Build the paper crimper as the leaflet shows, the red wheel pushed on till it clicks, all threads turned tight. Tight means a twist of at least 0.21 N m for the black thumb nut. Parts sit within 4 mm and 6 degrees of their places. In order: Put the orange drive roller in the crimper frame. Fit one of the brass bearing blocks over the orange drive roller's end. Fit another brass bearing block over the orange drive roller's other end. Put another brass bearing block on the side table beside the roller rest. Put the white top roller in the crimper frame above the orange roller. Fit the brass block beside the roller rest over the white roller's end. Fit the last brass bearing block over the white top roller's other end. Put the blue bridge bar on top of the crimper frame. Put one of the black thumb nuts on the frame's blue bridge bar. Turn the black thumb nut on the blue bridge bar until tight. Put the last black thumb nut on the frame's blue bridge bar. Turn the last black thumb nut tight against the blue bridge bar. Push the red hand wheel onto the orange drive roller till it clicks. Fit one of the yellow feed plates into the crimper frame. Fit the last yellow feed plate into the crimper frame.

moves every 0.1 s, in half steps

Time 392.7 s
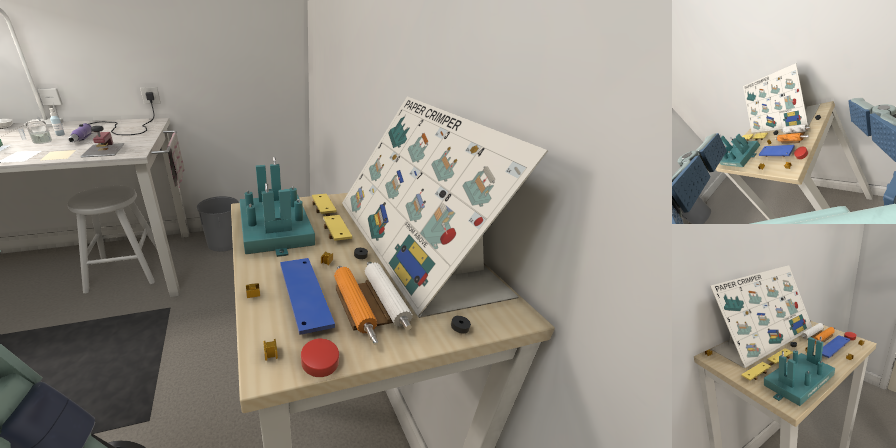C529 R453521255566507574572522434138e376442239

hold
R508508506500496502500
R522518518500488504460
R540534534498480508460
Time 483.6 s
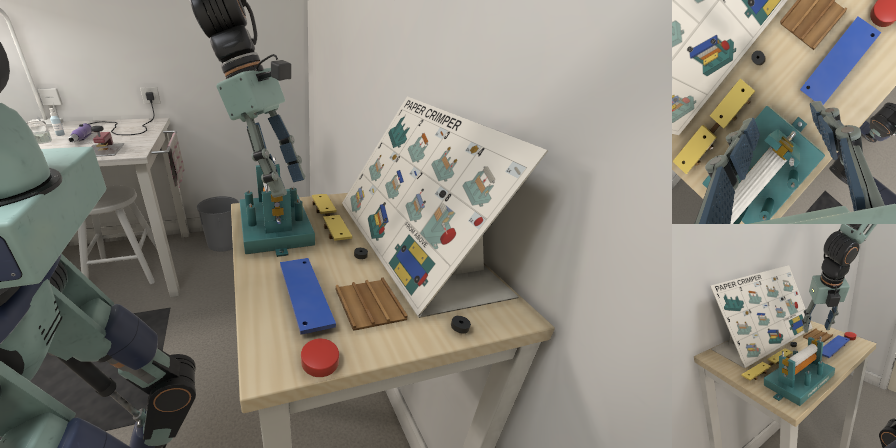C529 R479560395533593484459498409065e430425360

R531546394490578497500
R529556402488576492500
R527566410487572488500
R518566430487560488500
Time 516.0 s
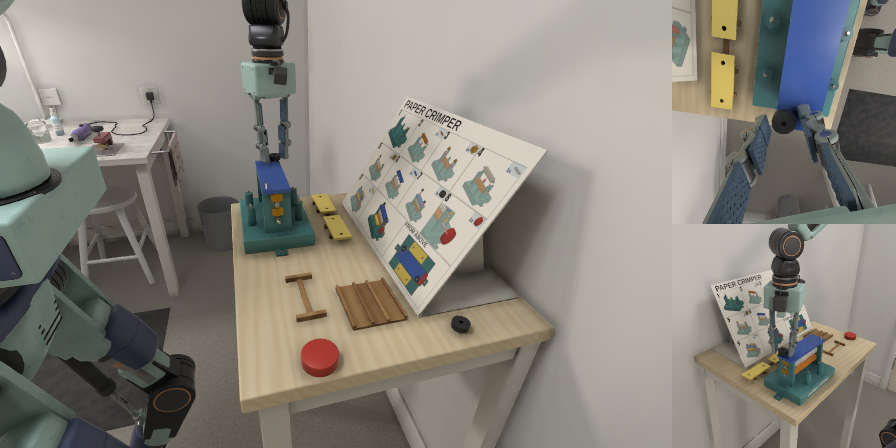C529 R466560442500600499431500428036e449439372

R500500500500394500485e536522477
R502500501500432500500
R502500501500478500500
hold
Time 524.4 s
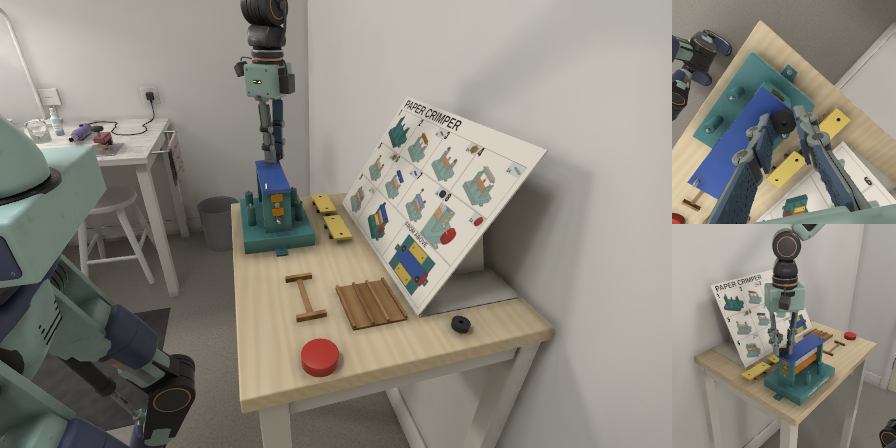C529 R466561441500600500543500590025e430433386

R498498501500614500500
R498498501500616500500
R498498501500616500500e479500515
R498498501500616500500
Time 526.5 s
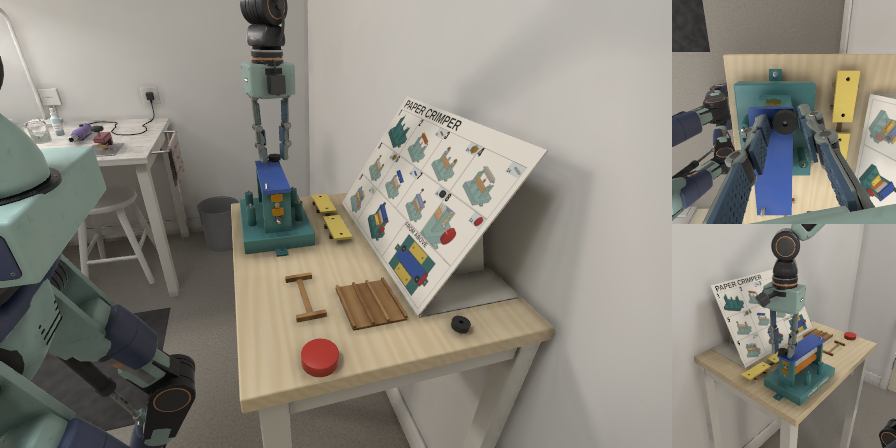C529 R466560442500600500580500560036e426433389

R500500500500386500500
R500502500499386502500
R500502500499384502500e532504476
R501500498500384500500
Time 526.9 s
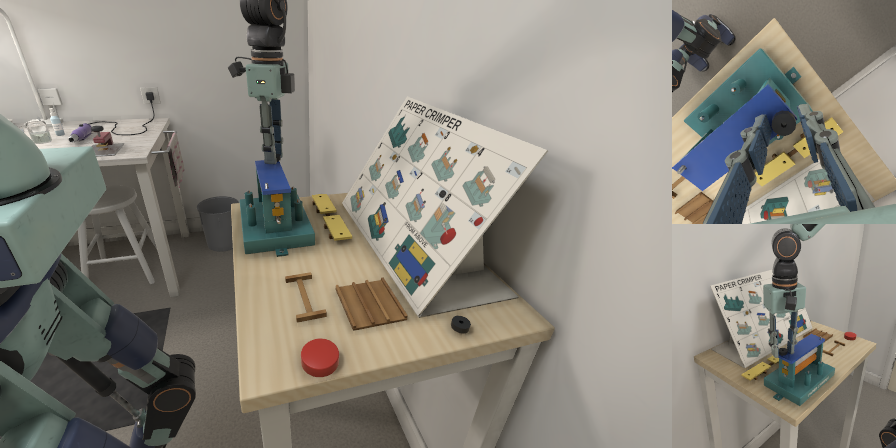C529 R466561442500600499505501600036e432434385

R501498498500386500500
R498500499500386500500
R500502500500386500500
R501500498499392502481
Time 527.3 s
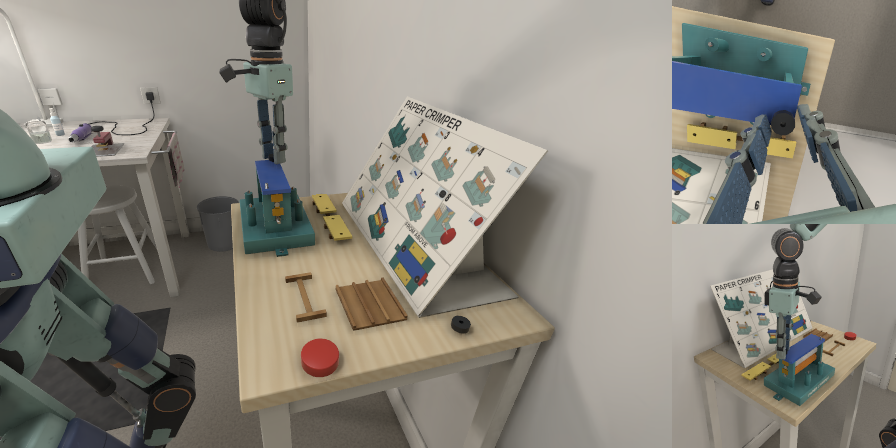C529 R466561441500600500426500567036e437435380

R500500500499434502500
R502500501500478500500
hold
hold
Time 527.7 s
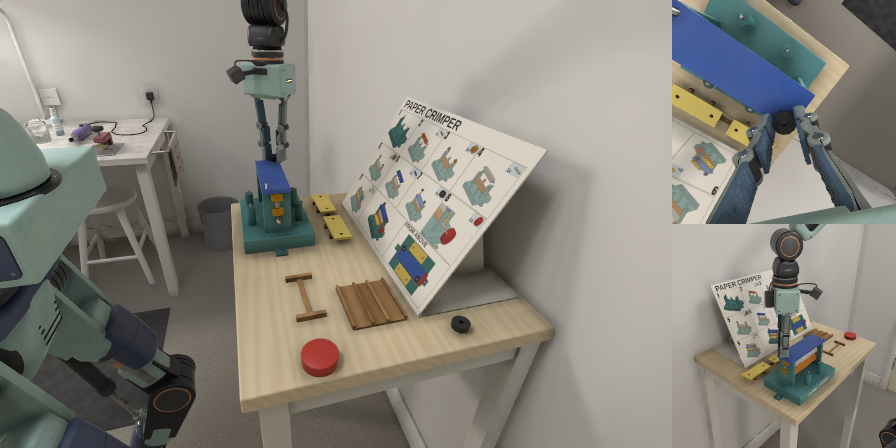C529 R466560441500600499409500542025e440435379

hold
R498500501500502500490
hold
hold
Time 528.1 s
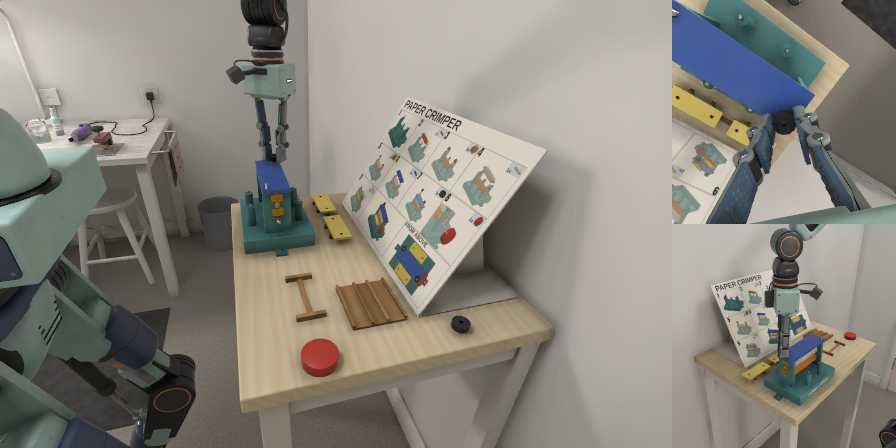C529 R466560441500600499410500543025e439435379

hold
hold
R498500501500542500500
R498500501500580500500
R498500501500580500500
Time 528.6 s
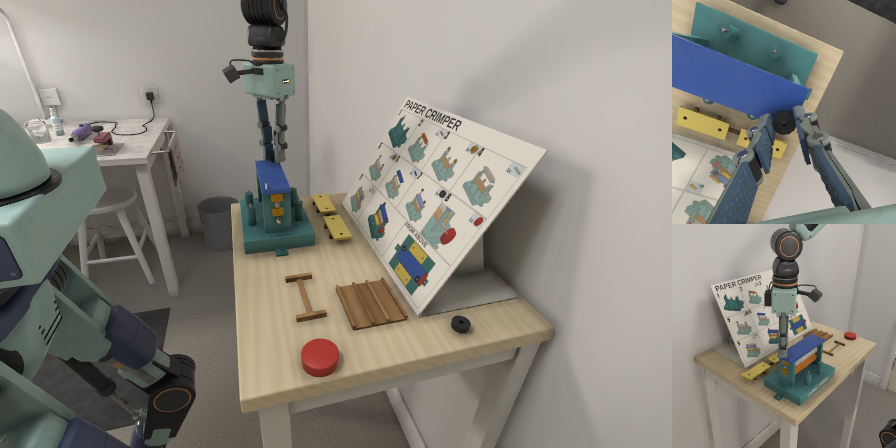C529 R466560441500600499426500567025e437435381

R498500501500564500500
R498500501500554500500
R498500501500552500500
R498500501500554500500
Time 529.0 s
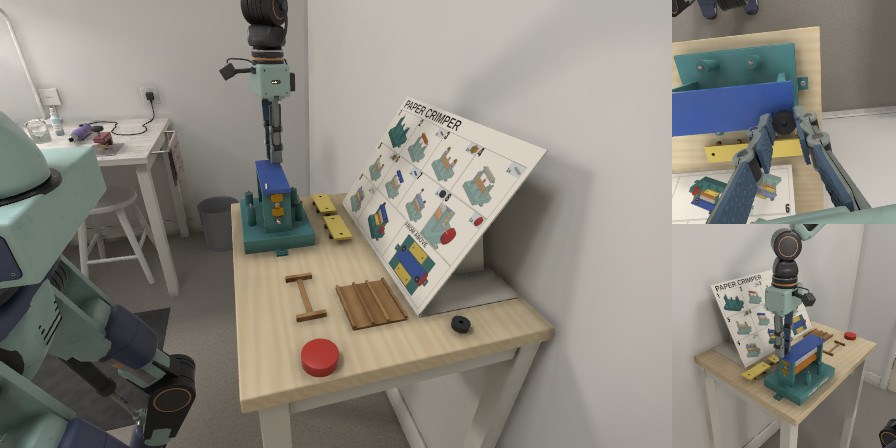C529 R466560441500600499462501592025e434434383

R498500501500554500500
R498500501500554500500
R498500501500552500500
R498500501500552500500
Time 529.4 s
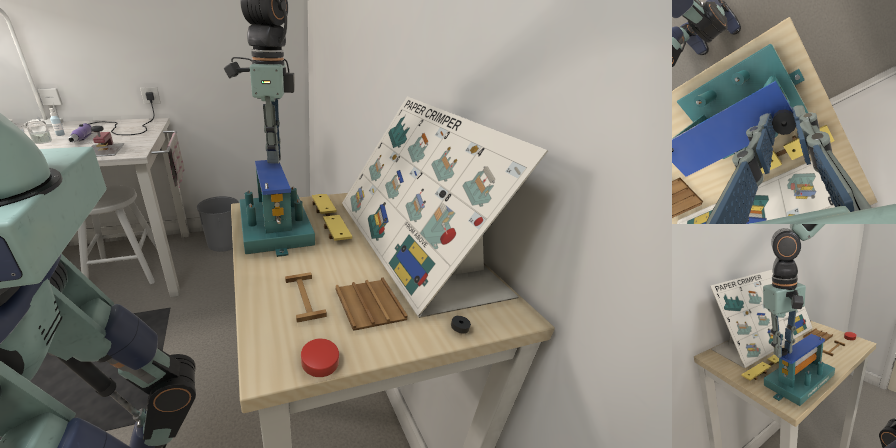C529 R466561441499600499501501600025e432434385

R498500501500554500500
R498500501500554500500
R498500501501552498500
R498500499501540498500
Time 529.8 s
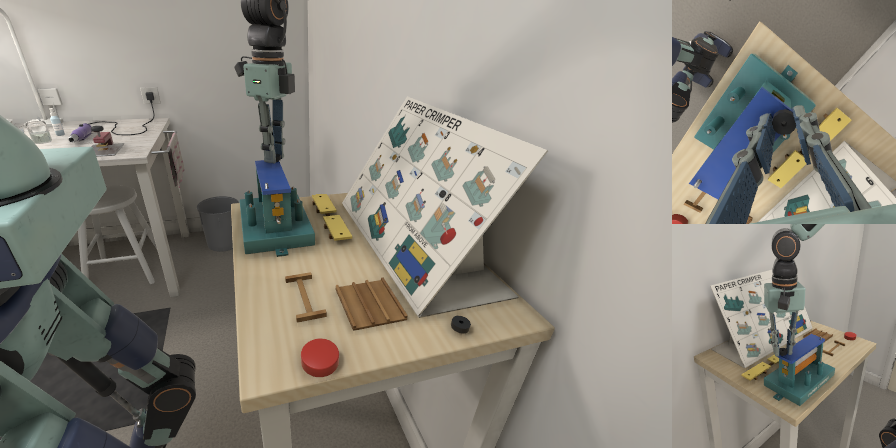C529 R466561442500600499539501592025e429434387

R500500500500496500500
hold
hold
hold
hold
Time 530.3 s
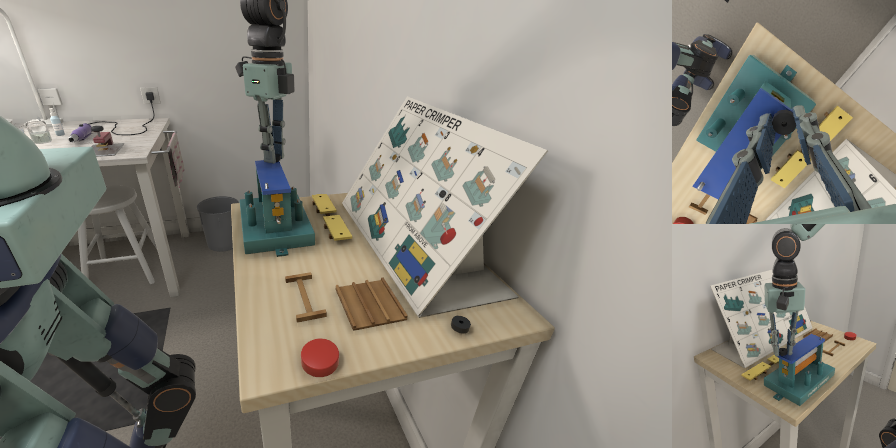C529 R466561442500600499538501592025e429434387

R500500500500508500500
R500500500500516500500
R500500500500514500500
R500500500500508500500
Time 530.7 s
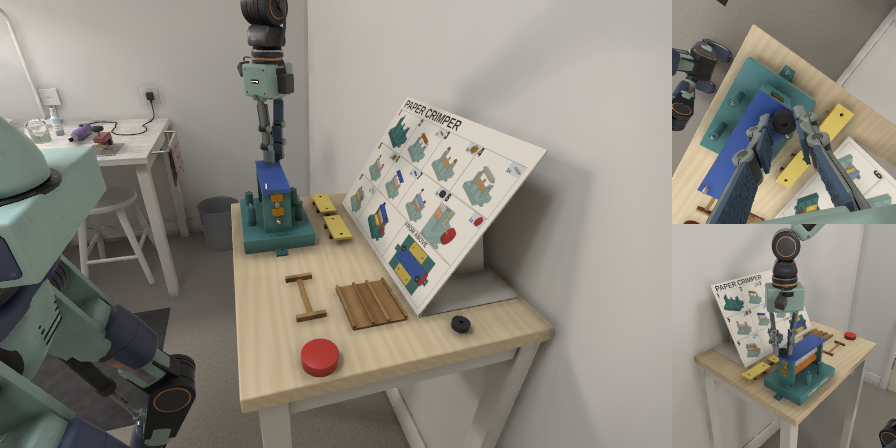C529 R466561442500600499543501590025e429434387

hold
hold
R500500500500504500512
hold
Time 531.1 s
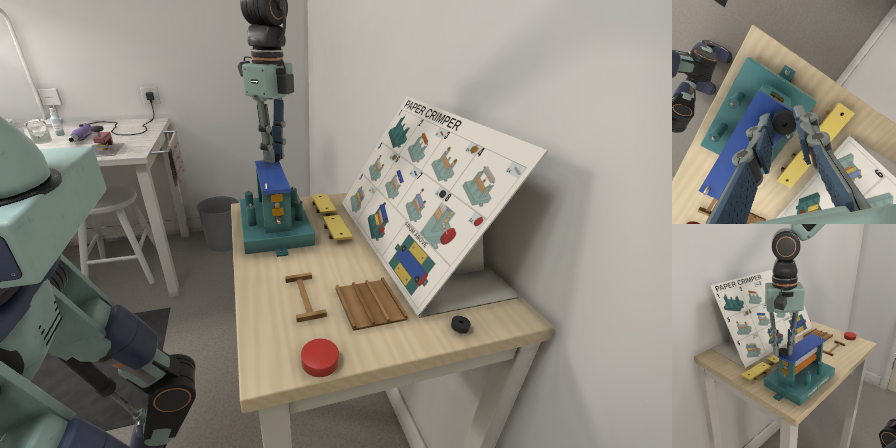C529 R466561442500600499545501590028e429434387

hold
hold
R503488497500496500500
R505466491502486501500
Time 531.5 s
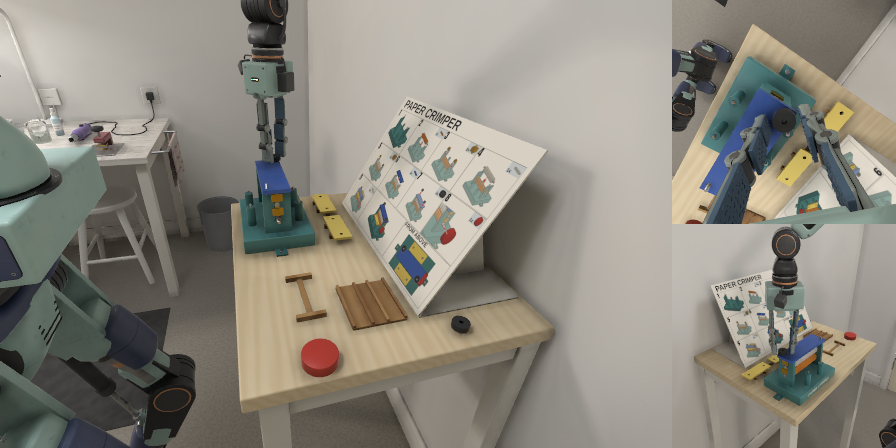C529 R466559441500600499543501590037e428433387

R520460466504468501500
R544470428504448501500
R562486402506438502500
R567496393506436500500
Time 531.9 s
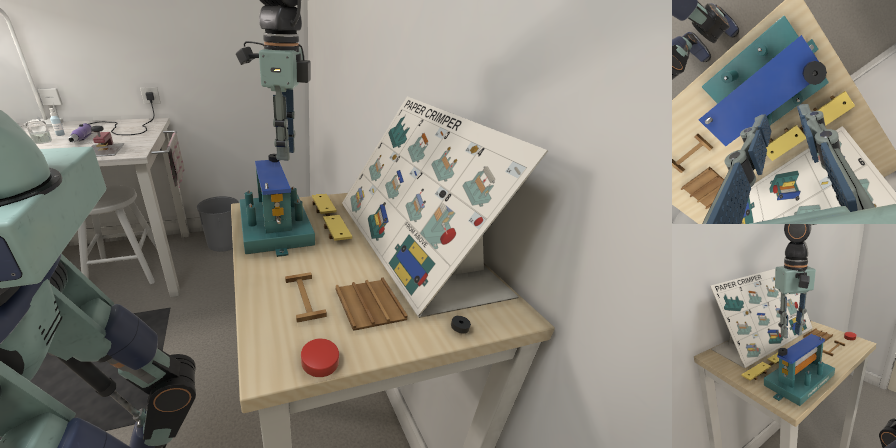C529 R477553425498600504505497600037e430429375

R570504391506438500500
R571508394504442499500
R571512394505444497505
R570514398505446497500
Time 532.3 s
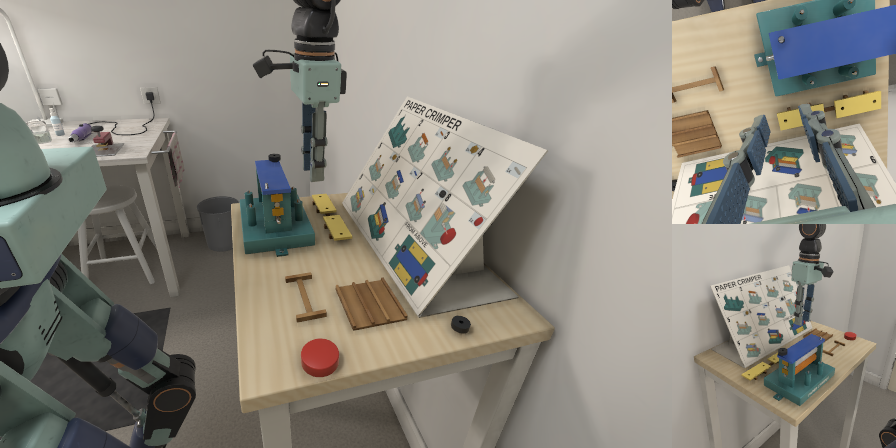C529 R492555402497600508463492592042e436428362

R573516394505446497500
R575518395506446495500
R574520397506444495500
R574522399506444493500
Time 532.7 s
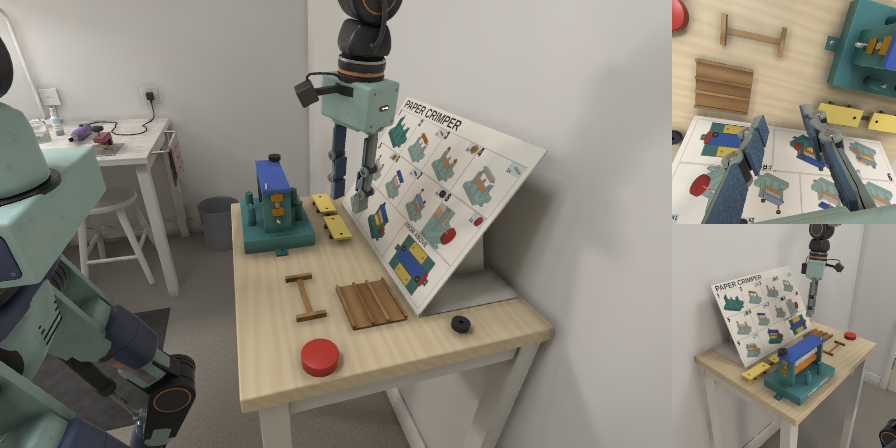C529 R508559379496599511428489569042e446433349

R577526400506446493500
R576528404506446493500
R579532409506444493500
R581538409507444492500
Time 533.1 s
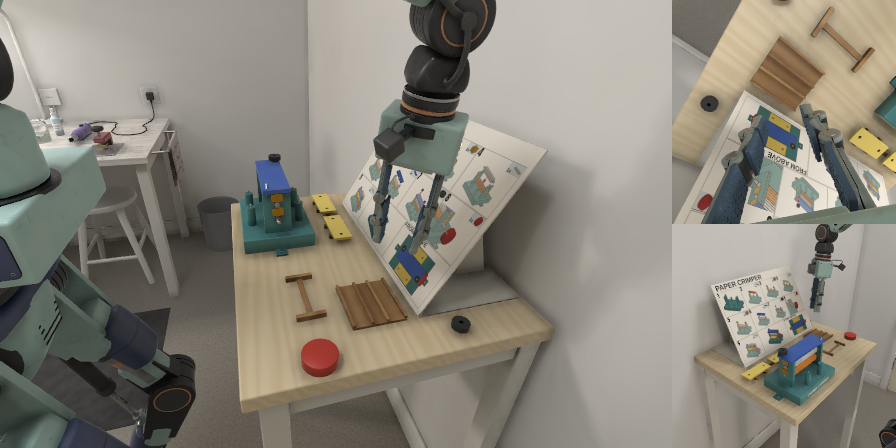C529 R526566358494599515406490532042e458445334

R583544418507442490500
R585550425507440490500
R580556447507442490500
R572560475507450490500
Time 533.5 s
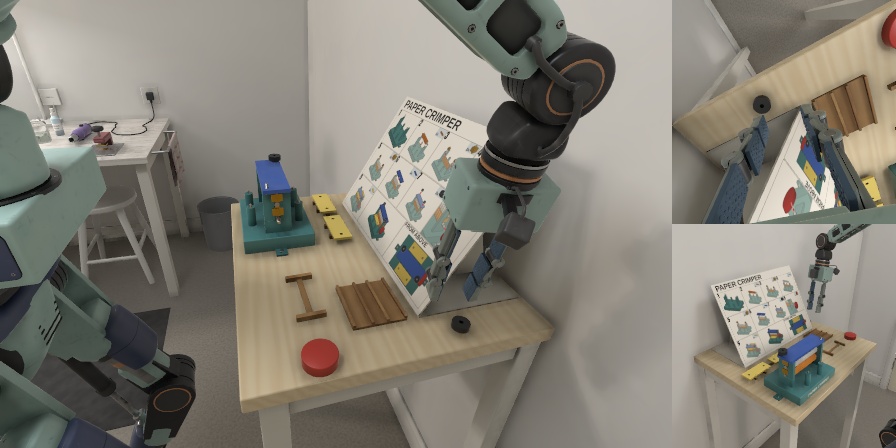C529 R544577343493598519401495489042e470465322

R554554499505462491500
R533542516502474492500
R517524520502486494500
hold
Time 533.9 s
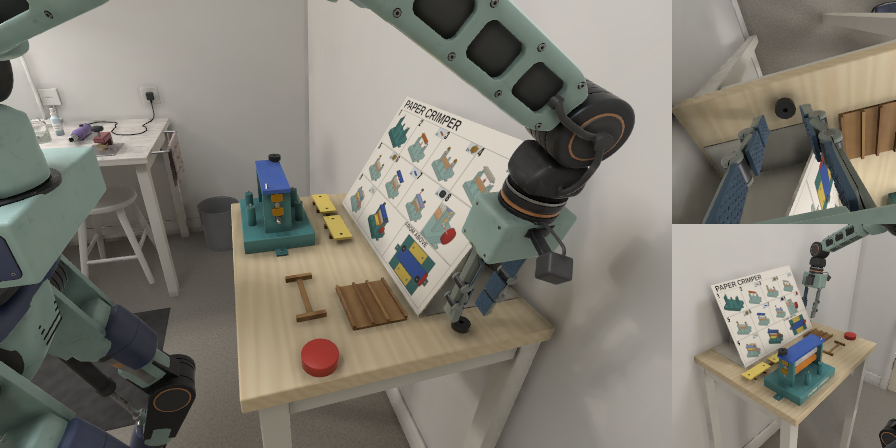C529 R550585346493598520404499472042e476479322

hold
hold
hold
R498520501500502500500
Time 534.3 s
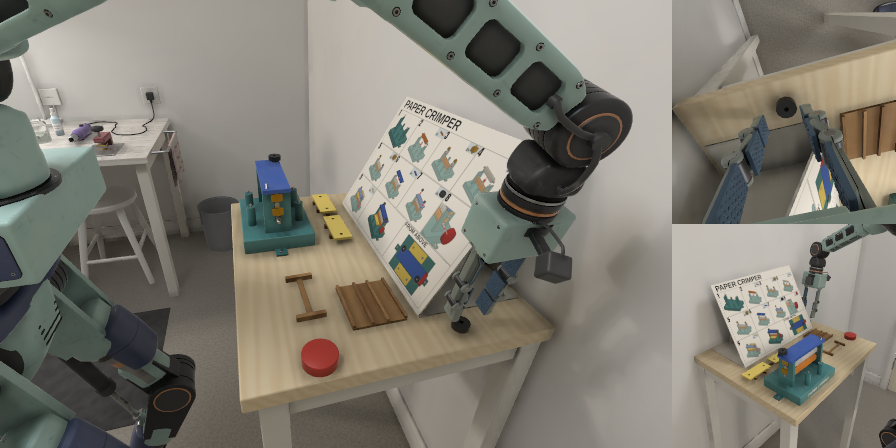C529 R550585346494598520404500472042e476478322

R494536500
R494536500
R496526501
R498514499
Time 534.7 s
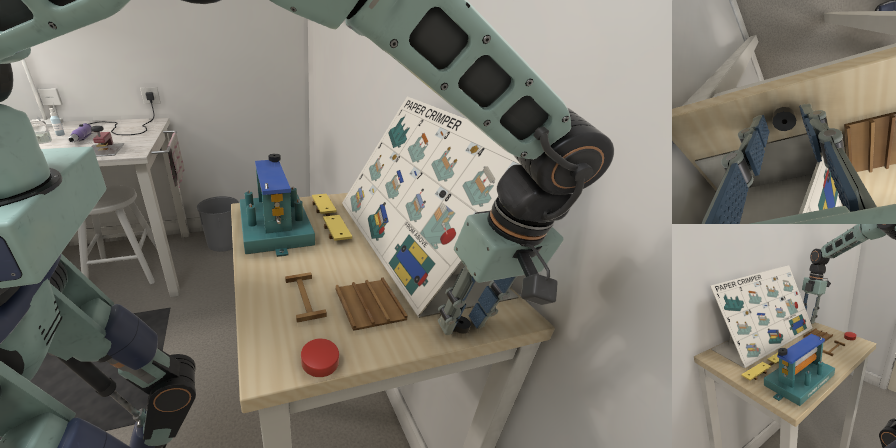C529 R549592346494598521404500473042e477482322

R500504500
hold
R500500500500500500479
hold
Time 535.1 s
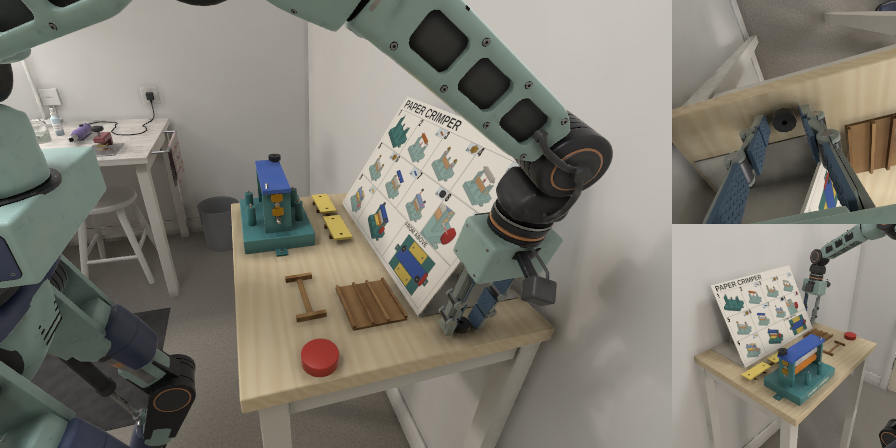C529 R549592346494598520404500473034e477482322

hold
hold
hold
hold
R500500500500500500493
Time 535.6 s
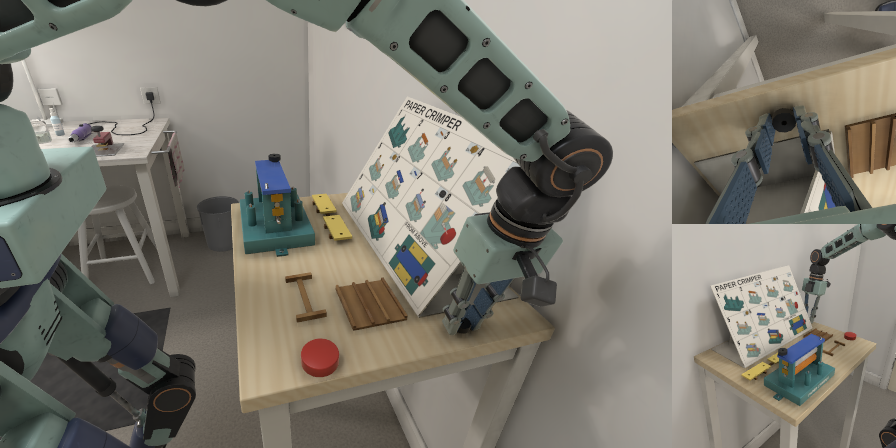C529 R549592346494598520404500473027e477482322

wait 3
R500500500500500500504
hold
hold
R495478494
R485454487498498499500
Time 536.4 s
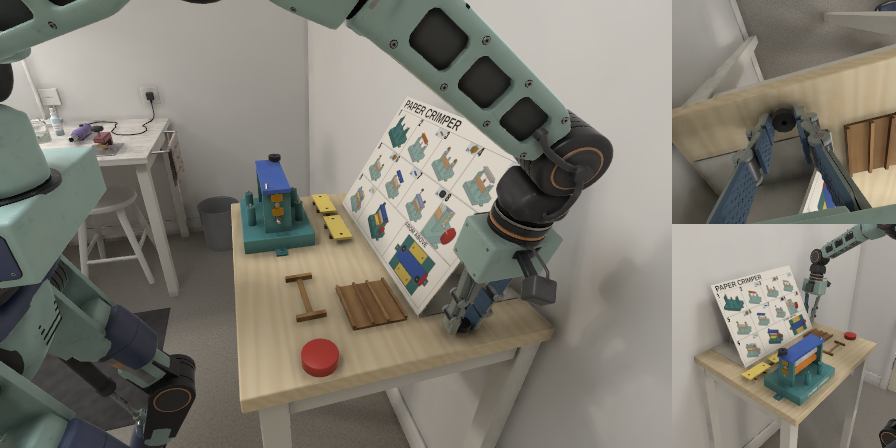C529 R549591345494598520404500473027e477480321

R463432483498494499500
R439422488500490500500e452418471
R423422507502488501500
R415428527501486502500
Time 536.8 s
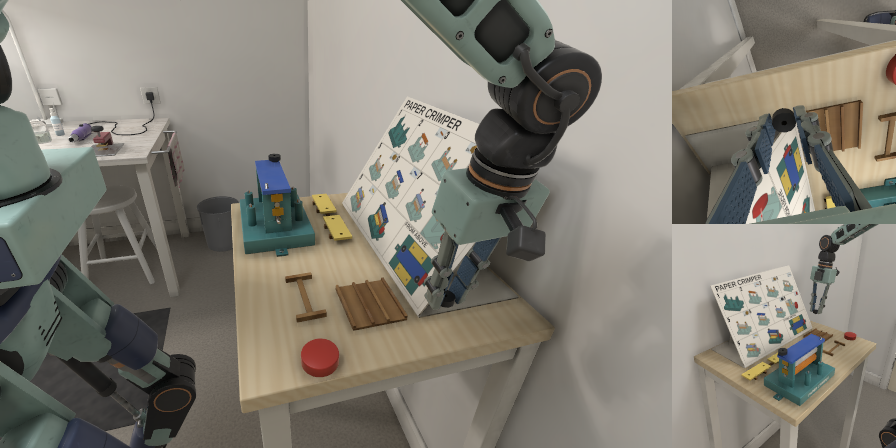C529 R537575343494598520406501467027e466462316

R411436547499484504500
R410444557499484504500
R412452566499484502500
R410456572501484502500
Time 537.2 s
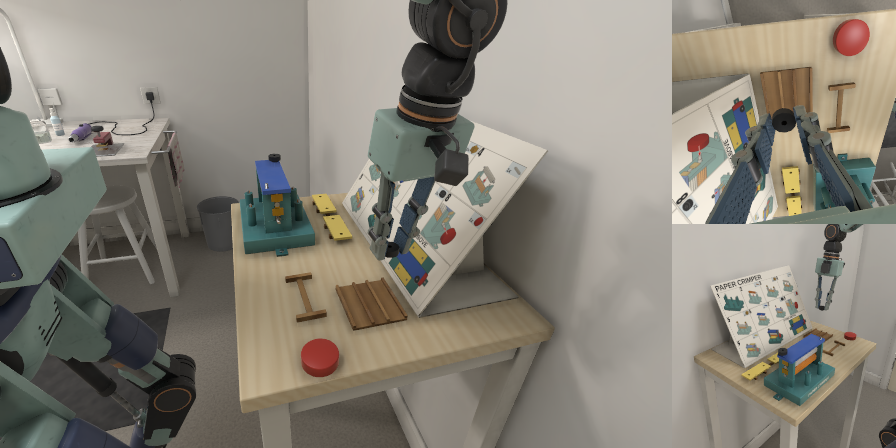C529 R517562355492598518410500456027e454445320

R413462577501486502500
R415466577501486502500
R416470580501484502500
R417472582501484502500
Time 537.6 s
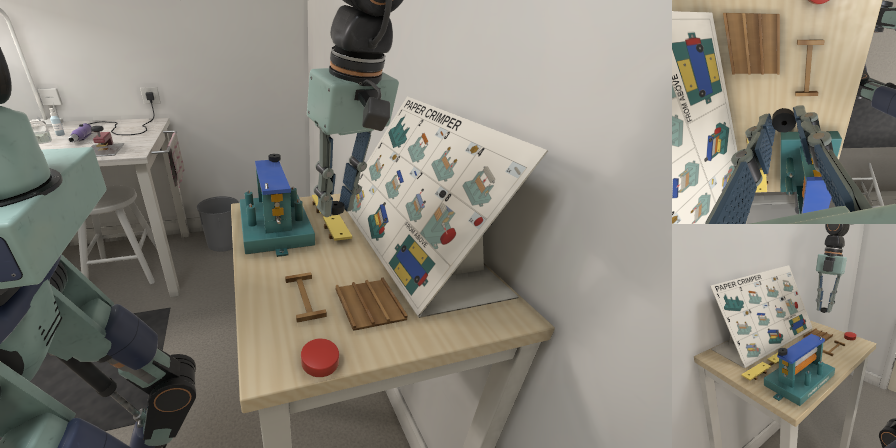C529 R498555372490598517416500446027e443434328

R417476584501486502500
R419480585501486502500
R421488583501484502500
R423494584501482502500
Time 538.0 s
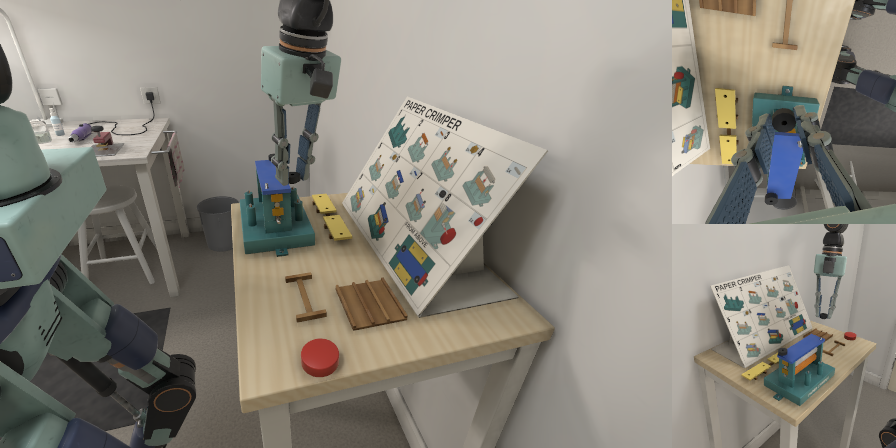C529 R480550390487598515422500437027e435428336

R432504574502484501500
R447516559502486501500
R469526535502490501500
R490530512
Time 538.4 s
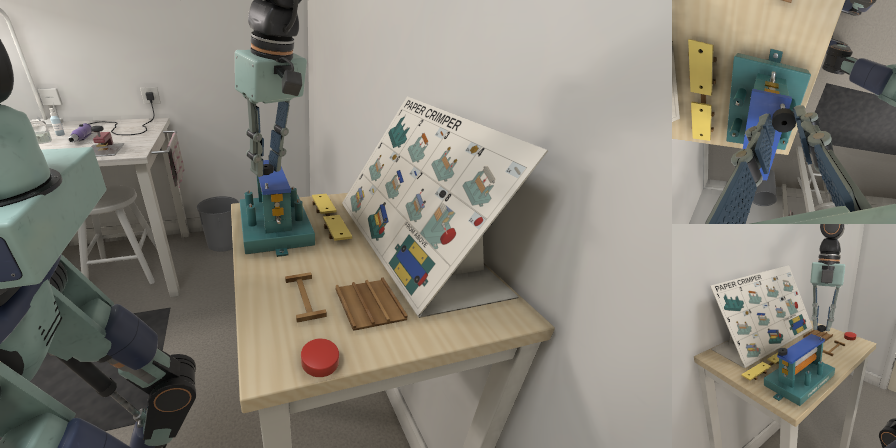C529 R468554403485598514430500429027e436427342

R500520500
hold
hold
hold
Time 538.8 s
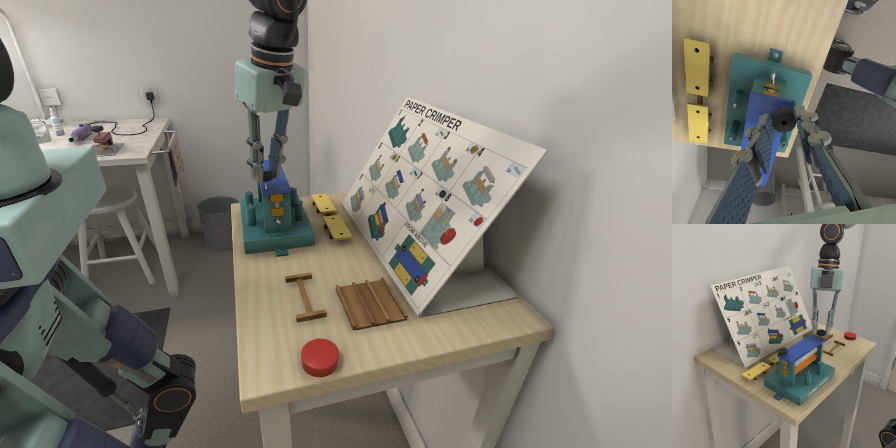C529 R468556403485598515430500429027e438428342

R502502501
R502506501
R500508500
R500506500
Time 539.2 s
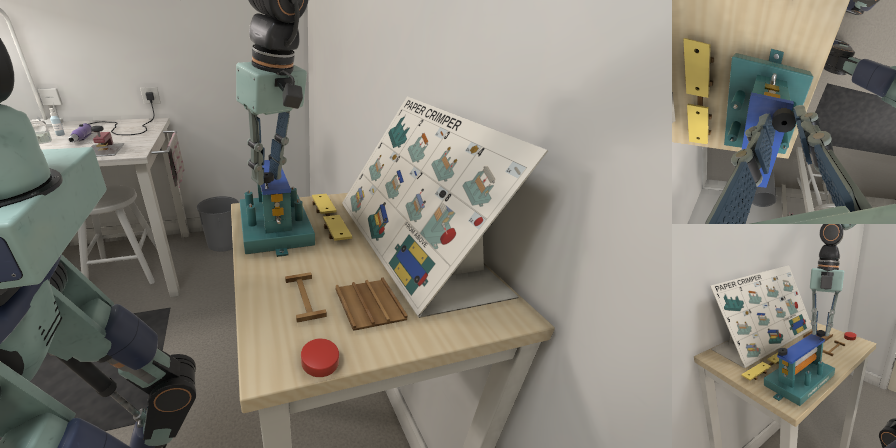C529 R469557403485598515430500429027e439429342

R500506500
R500506500
R500506500
R500508500
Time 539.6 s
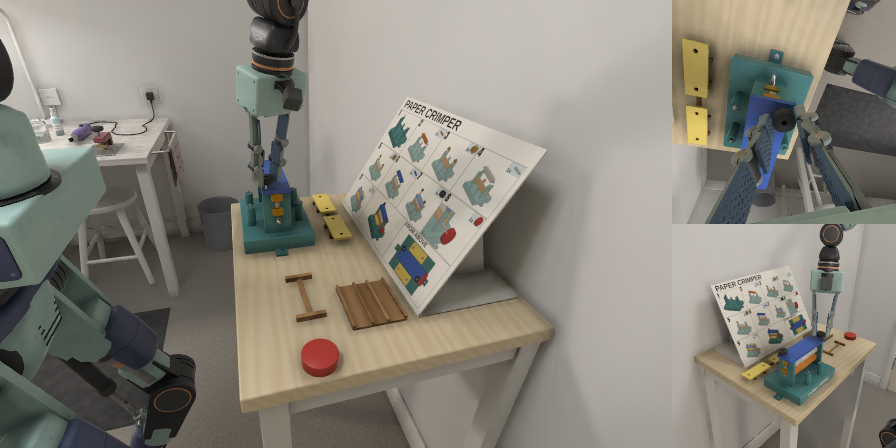C529 R468558403485598515430500429027e440429342

R500508500
R500504500500508500500
R500502500500548500500
R498502499500592500500
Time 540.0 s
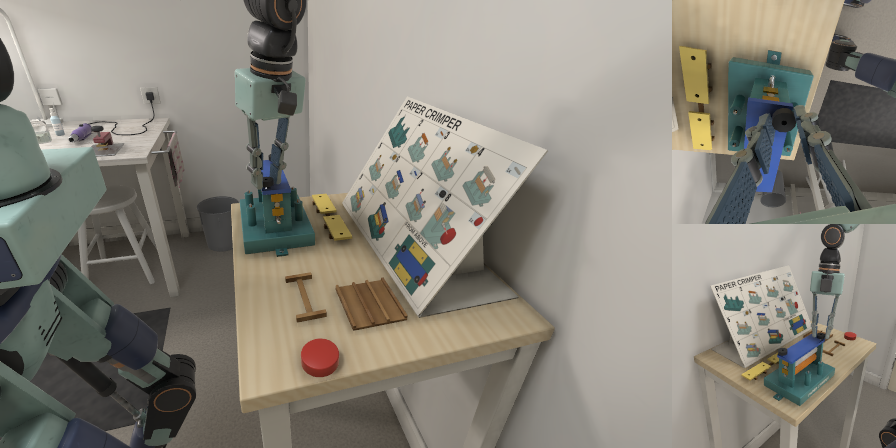C529 R468559403487598517420500440027e438428343

R496502499498614499500
R496502499498616501500
R498502499499610502500
R498502499499604502500
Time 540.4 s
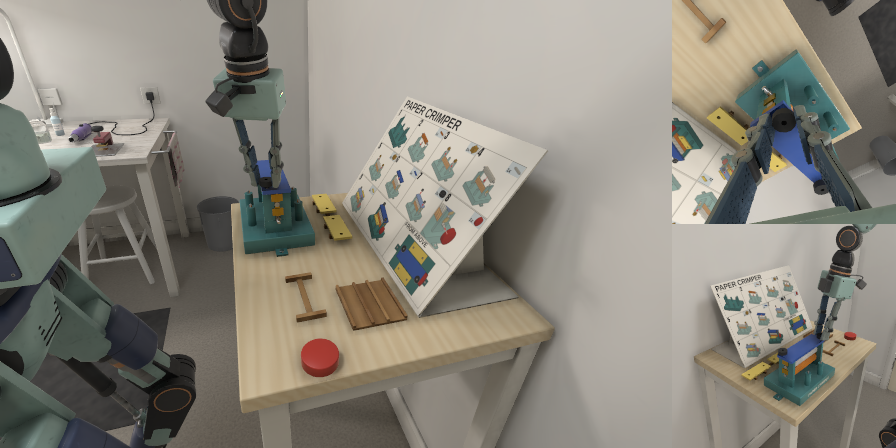C529 R468559402505598520402500521027e424422351

R498502501499596502500
R498502501499590502500
R498502501499588502500
R498502501501586502500
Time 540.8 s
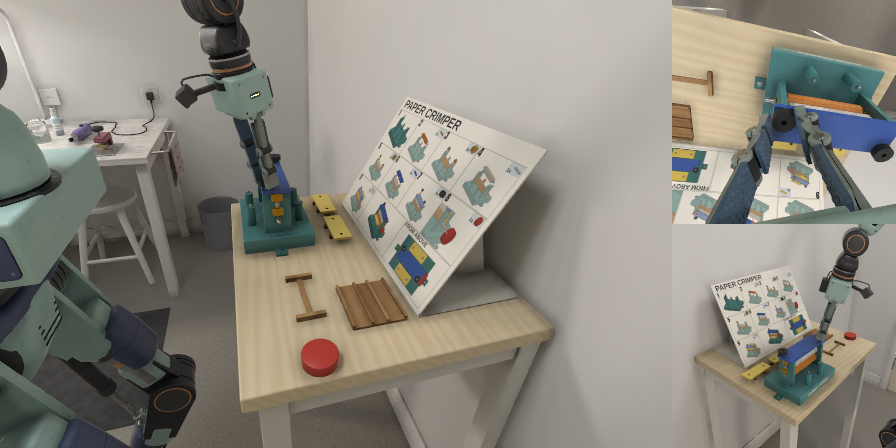C529 R467559403517598512439501579027e416421359

R499502502502584501500
R499502502502588501500
R499502502502598501500
R499502502502606501500
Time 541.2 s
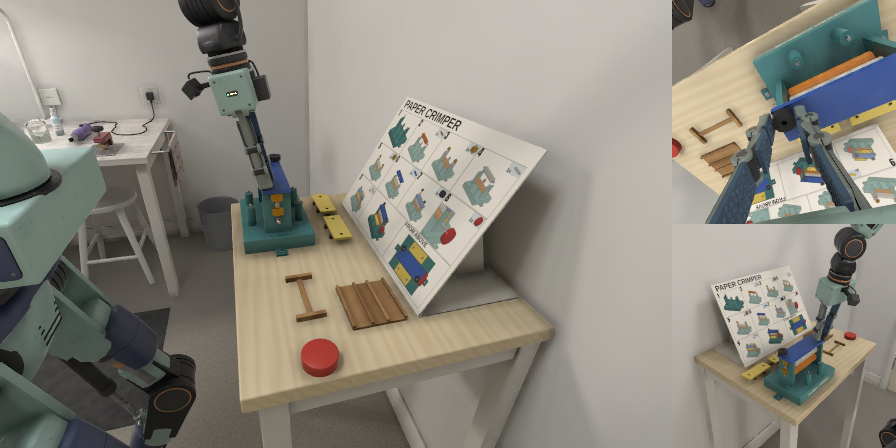C529 R467559403521598498502501600027e414421366

R501502502502612501500
R501502502502614501500
R501502502502616499500
R501502502501614498500
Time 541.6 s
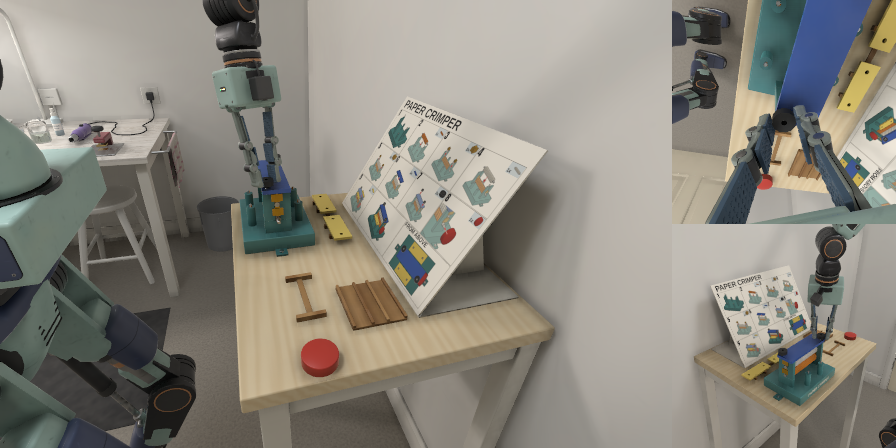C529 R467559404512598483577501564027e417425375

R504502501501616498500
R504502501501616498500
R504502501501614498500e523514519
R502502501499614498500
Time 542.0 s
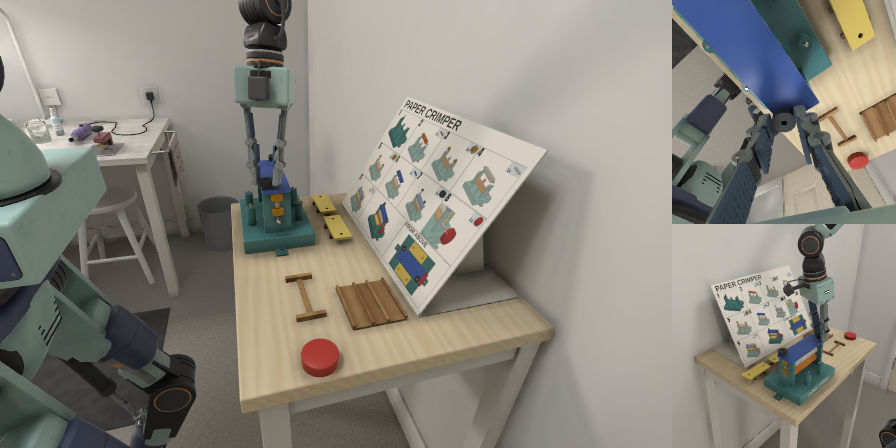C529 R468559404494598479598501480026e422429382

R502502499499614498500
R502502499499604498500
R502502501499562498500
R502502501499518498500
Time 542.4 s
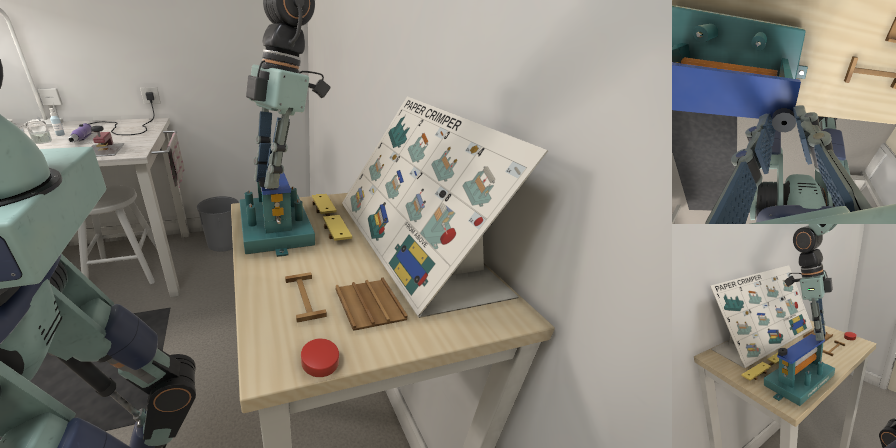C529 R468559404482598487562501422027e425430383

hold
hold
R502502501500500500510
R502502501500500500509
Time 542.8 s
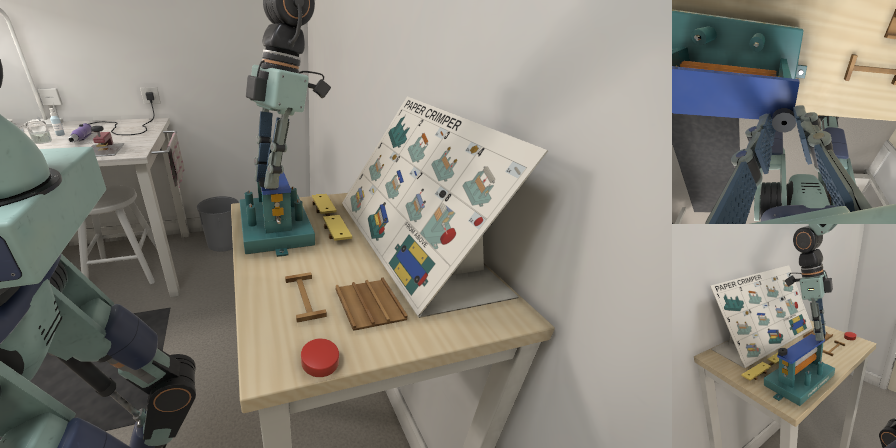C529 R468559404482598487561501421027e425430383

hold
hold
R498498501501488498500
R498498501503446497500
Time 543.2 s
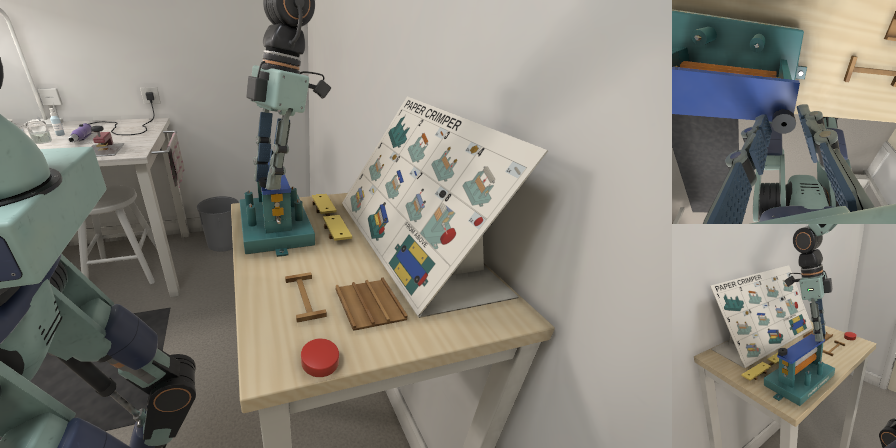C529 R469559404483598487564500423036e425430383

R496500499506404495500
R496500499507388496500
R498500499509386497500
R498500499511386499500
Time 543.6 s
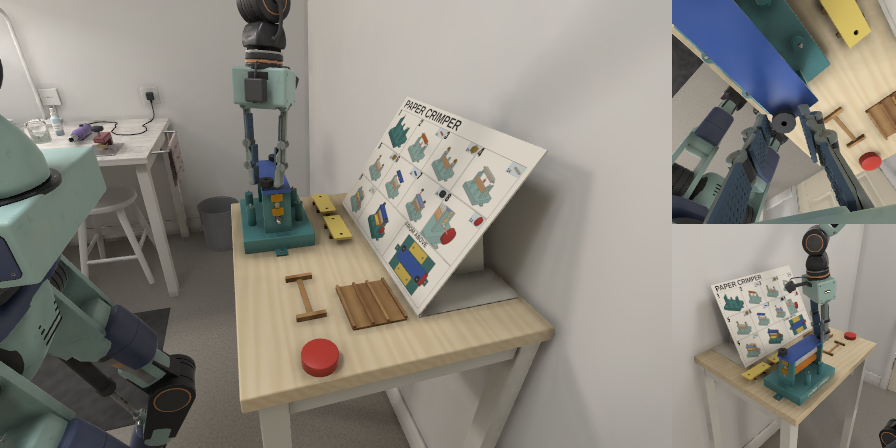C529 R468560404498599485600500493036e421426378

R499500498510388503500
R499500498507386504500
R499502498507386506500
R501500498506386508500
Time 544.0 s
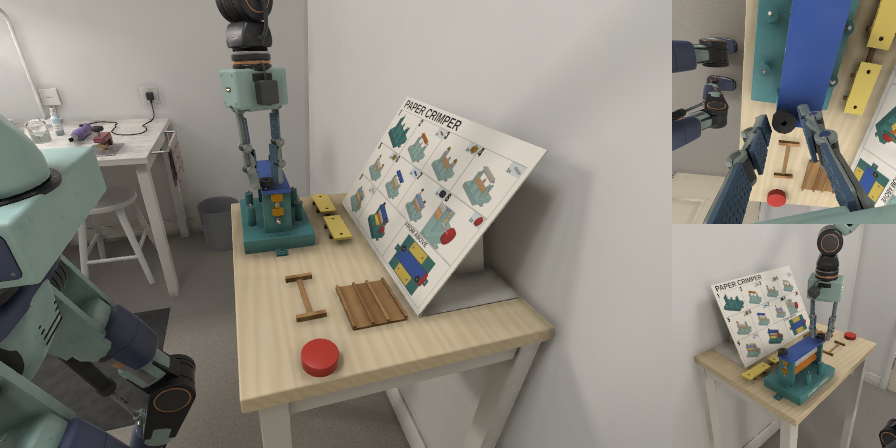C529 R468560403505600494570501572036e420424371

R501500498506386508500
R500502500503384509500
R500502500502384509500
R500500500500386506500
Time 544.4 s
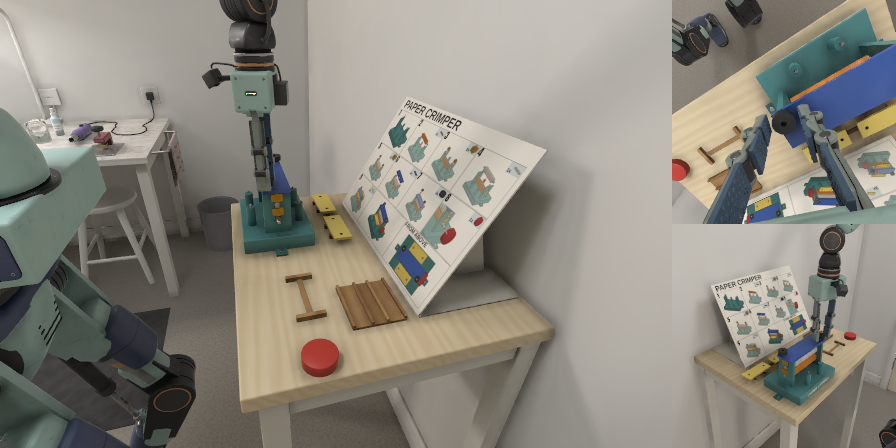C529 R468560403501600500489500599036e424424365

R501500498499386502500
R501500498500384500500
R500500500500386500500
R500500500500382500500
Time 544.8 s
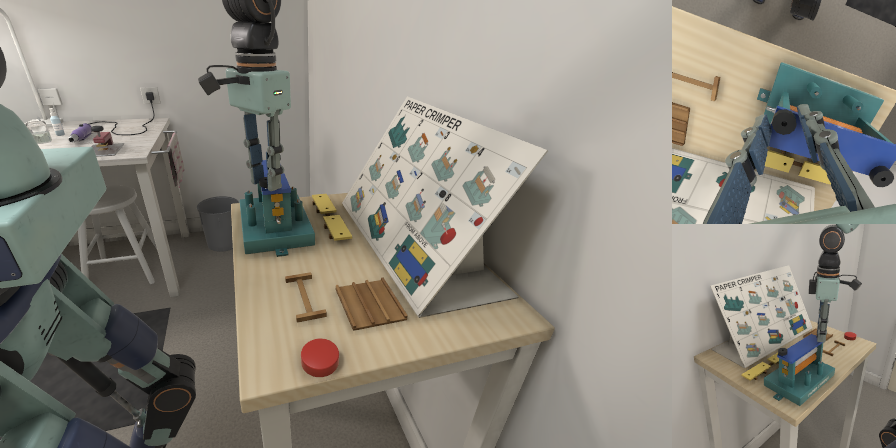C529 R468560403500600500416500555036e427424362

R502500501500386500500
R502500501500386500500
R500500500500384500500
R500500500500384500500
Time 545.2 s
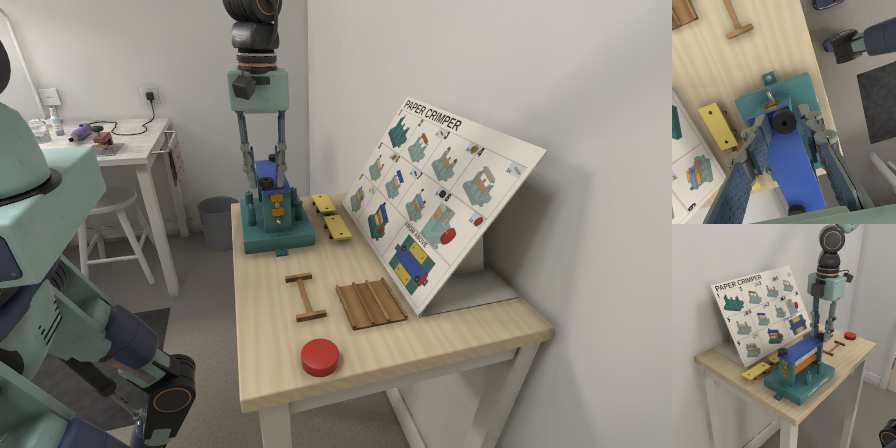C529 R468560403500600500405500470036e430425358

R500500500500398500486
R500500500500440500500
R500502500500478500500
hold
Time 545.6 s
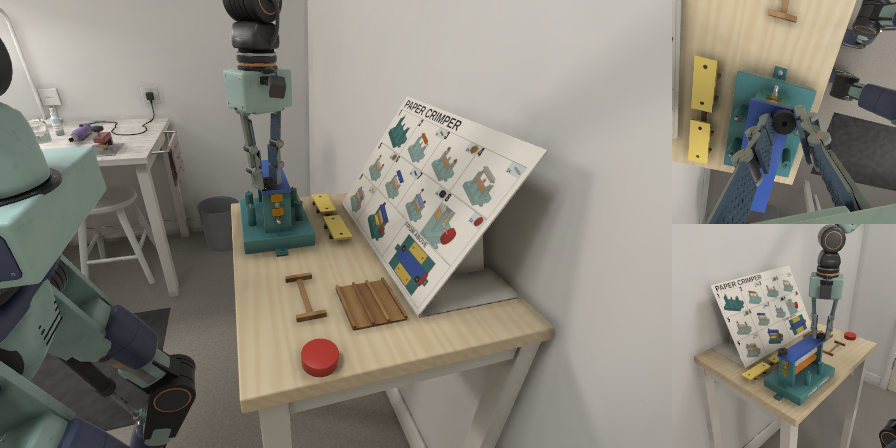C529 R468560403500600500430499428026e432426355

R500502500500512500500
R500502500500556500495
R500502500500598500500
R500502500500614500500
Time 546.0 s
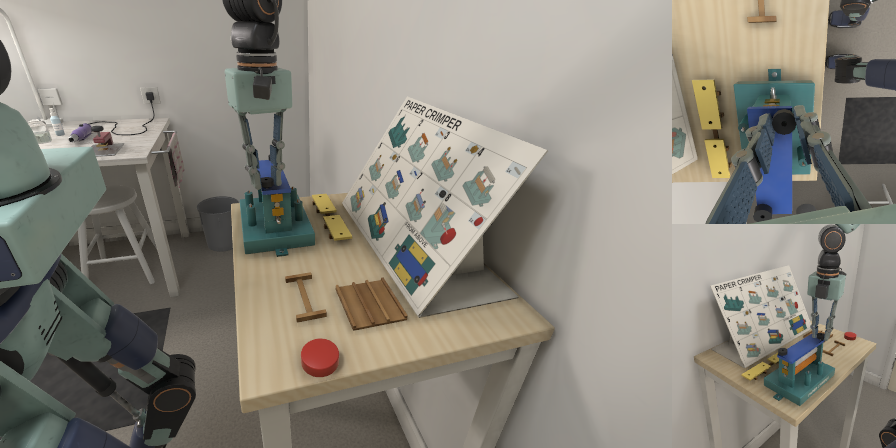C529 R468560403499600500409499459026e431425357

R500502500500618500500
R500502500500620500500
R500502500500618500500
R499502502500614500500
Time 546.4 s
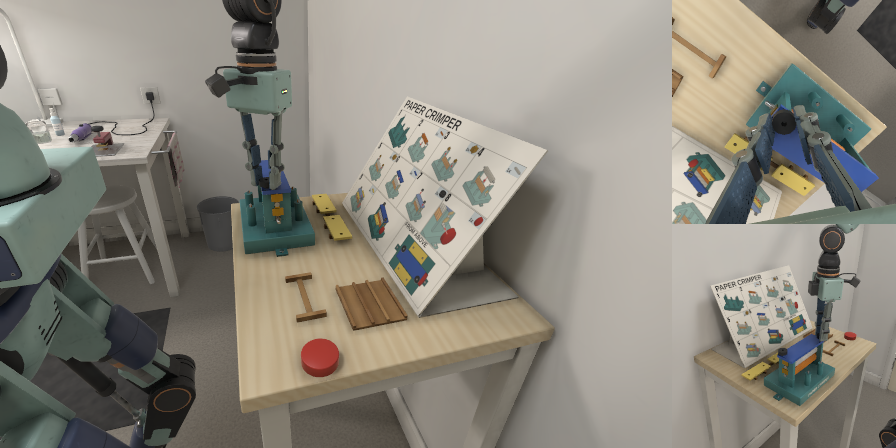C529 R468560403499600500411500546026e427424362

R499502502500616500500
R499502502500616500500
R500502500500616500500
R500502500500614500500
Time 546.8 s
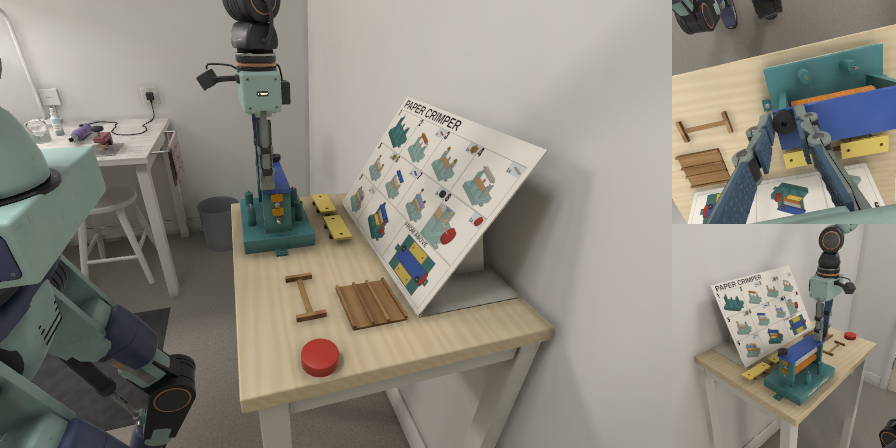C529 R468560403500600500478500598026e424424365

R500502500500616500500
R500502500500616500500
R500502500500614500500
R500502500500614500500
